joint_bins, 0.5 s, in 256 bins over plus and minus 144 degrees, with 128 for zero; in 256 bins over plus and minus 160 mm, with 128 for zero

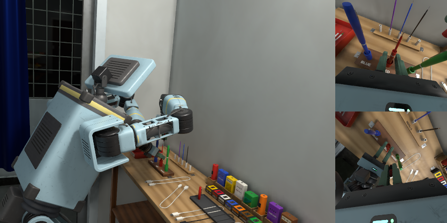R joints 131 10 -88 82 -78 95 -161, 512 4 202, -1 0 -100, 81 -59 -1, 9. L joints 135 7 -126 118 37 -83 130, 527 35 77, 82 5 -57, 5 -100 -1, 22. Torso joints 377. Base. Camera -399 -1254 678, 58 79 -21, 82 -57 9

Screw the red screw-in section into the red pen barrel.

127 123 128 122 127 127 124 0 128 128 128 128 128 128 128 51 128 128 128 128
